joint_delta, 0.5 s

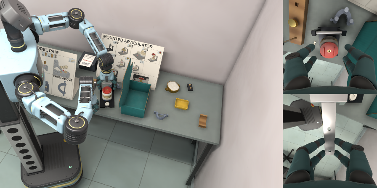R joints 91 57 -104 136 80 -81 90, 329 -166 986, 0 0 -100, 98 -18 1, 19, tips 19 -18 130, 19 17 130, -19 17 130, -19 -18 131. L joints 91 17 -111 89 -89 69 60, 463 25 938, 1 -1 -100, 98 -20 1, 72, tips 19 44 131, 19 -45 131, -19 -45 131, -19 44 131. Torso joints 779. Base. Camera 264 -1050 2193, 24 59 -77, 96 -28 8

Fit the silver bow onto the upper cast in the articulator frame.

R469211537210540511507485t500522491i500465479m500465477r500536479 L544652514512535541348499t500500500i500500500m500500500r500500500 T502 B500500500
